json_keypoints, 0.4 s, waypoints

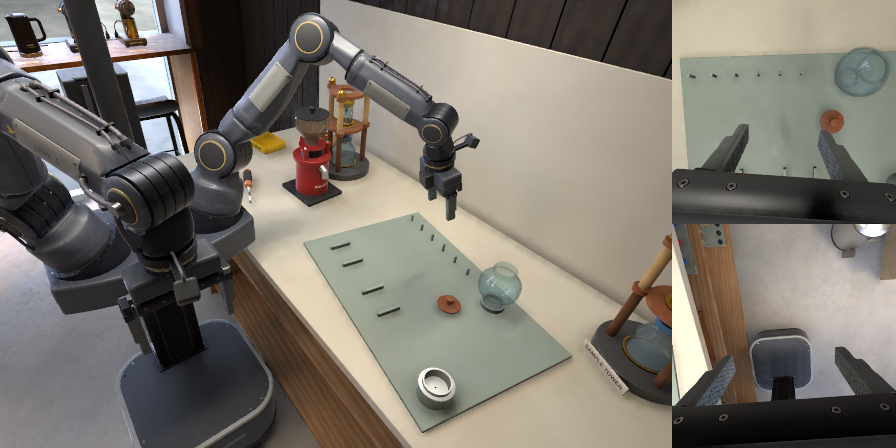R 511 -57 318, 0 0 -100, 0 -100 0, 110. L 443 583 243, 6 25 -97, 95 -31 -2, 76. Base. Camera 923 -127 781, -62 50 -60, 60 80 4
{"right": {"points": [511.0, -57.1, 437.8, 510.8, 7.7, 317.7, 510.8, -122.3, 317.9]}, "left": {"points": [436.0, 552.0, 358.8, 489.1, 567.5, 241.9, 397.9, 597.6, 244.0]}, "base": [0.0, 0.0, 0.000]}

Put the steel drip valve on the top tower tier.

{"right": {"points": [510.7, -57.0, 437.8, 510.6, 7.8, 317.8, 510.6, -122.2, 317.9]}, "left": {"points": [534.8, 438.4, 313.0, 591.4, 460.3, 198.9, 500.6, 491.6, 200.3]}}
